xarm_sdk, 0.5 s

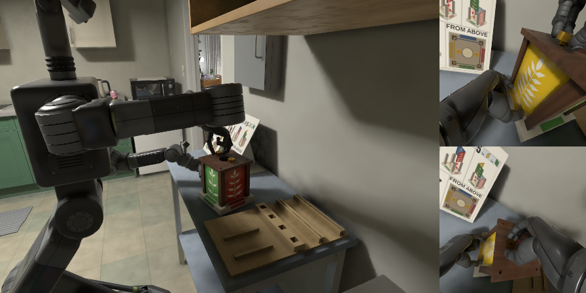R 451 13 194, 0 0 -100, 98 -22 0, 24, tips 16 27 124, 24 67 125, 6 65 125, -10 42 59, -22 40 53. L 448 50 37, 13 -76 -64, -99 -17 -1, 38, tips 17 -10 124, 16 -83 126, 6 -44 73, -10 -40 65, -21 -39 58. Base. Camera 94 -794 540, 38 86 -35, 91 -42 -2
right.set_servo_cartesian([451.2, 13.0, 193.9, 179.9, 0.2, 77.6])
right.set_gripper_position(210)
right.move_thumb(15.6, 27.0, 124.0)
right.move_index(23.9, 66.5, 125.1)
right.move_middle(6.2, 65.0, 125.1)
right.move_ring(-9.9, 42.3, 58.7)
right.move_little(-22.1, 40.1, 53.2)
left.set_servo_cartesian([448.2, 50.3, 37.5, -179.5, -50.2, -80.6])
left.set_gripper_position(338)
left.move_thumb(17.2, -10.2, 124.4)
left.move_index(16.3, -83.2, 125.7)
left.move_middle(6.3, -43.6, 72.9)
left.move_ring(-9.7, -40.0, 65.2)
left.move_little(-21.4, -39.5, 58.3)
base.move(0.0, 0.0, 0.0)

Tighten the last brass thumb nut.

right.set_servo_cartesian([451.3, 12.2, 194.1, 180.3, -0.1, 136.6])
right.set_gripper_position(283)
right.move_thumb(14.8, 23.3, 124.0)
right.move_index(23.9, 69.2, 125.3)
right.move_middle(6.1, 71.4, 125.0)
right.move_ring(-9.8, 39.5, 63.7)
right.move_little(-20.6, 38.2, 57.3)
left.set_servo_cartesian([447.1, 49.4, 33.6, -180.0, -49.8, -80.2])
left.set_gripper_position(354)
left.move_thumb(15.0, -8.9, 124.4)
left.move_index(15.1, -83.8, 125.6)
left.move_middle(6.3, -43.6, 72.3)
left.move_ring(-9.8, -39.9, 65.2)
left.move_little(-21.3, -39.5, 58.1)
base.move(0.2, 0.2, 0.0)
